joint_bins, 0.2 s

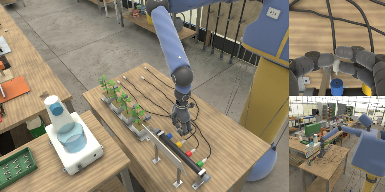R joints 91 23 -113 95 -67 -3 76, 764 -59 934, 2 0 -100, 7 100 0, 3, tips 0 -15 158, 15 6 161, -15 14 161. Torso joints 867. Base. Camera 1276 453 1849, -38 -63 -67, -81 58 -8

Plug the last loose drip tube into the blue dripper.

127 127 128 125 128 129 126 0 128 129 128 128 128 128 128 128 128 128 128 128 128
